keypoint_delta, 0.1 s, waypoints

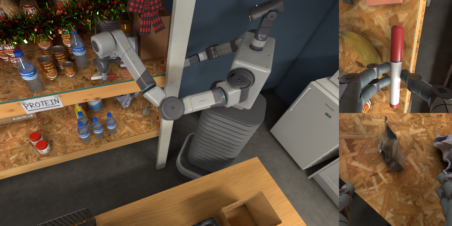R -8 1163 1161, -42 83 -37, -87 -26 41, 126, tips 0 -75 146, 12 74 147, -12 74 147. L -274 676 789, -21 94 25, 35 31 -88, 12, tips 0 15 145, 12 -15 146, -12 -14 145. Camera 1937, 7 76 64, 100 -10 0

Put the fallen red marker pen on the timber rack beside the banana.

R500500499500500502500500501t500500500i500500500m500500500 L500503510508501498516511478t500491496i500506498m500508496
